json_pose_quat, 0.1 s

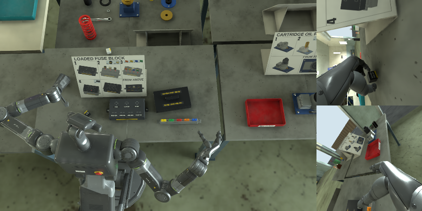R 174 -648 187, 95 20 -24, 12 -95 -30, 96, tips 15 -12 123, 21 106 124, 4 106 125, -13 107 122, -28 104 102. L 510 282 22, 45 53 -72, -76 65 -1, 27, tips 15 -18 124, 15 -75 126, 6 -43 74, -10 -40 66, -22 -39 59. Base. Camera -257 -425 1783, 34 4 -94, 7 -100 -2
{"right": {"position": [0.174, -0.648, 0.187], "rotation": [0.158, -0.785, 0.041, -0.598], "gripper": 0.096, "thumb": [0.015, -0.012, 0.123], "index": [0.021, 0.106, 0.124], "middle": [0.004, 0.106, 0.125], "ring": [-0.013, 0.107, 0.122], "little": [-0.028, 0.104, 0.102]}, "left": {"position": [0.510, 0.282, 0.022], "rotation": [0.341, -0.390, 0.841, 0.154], "gripper": 0.027, "thumb": [0.015, -0.018, 0.124], "index": [0.015, -0.075, 0.126], "middle": [0.006, -0.043, 0.074], "ring": [-0.010, -0.040, 0.066], "little": [-0.022, -0.039, 0.059]}, "base": [0.000, 0.000, 0.000]}

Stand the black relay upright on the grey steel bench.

{"left": {"position": [0.510, 0.282, 0.021], "gripper": 0.026, "thumb": [0.015, -0.019, 0.124], "index": [0.015, -0.074, 0.125], "middle": [0.006, -0.044, 0.074], "little": [-0.021, -0.039, 0.059]}}
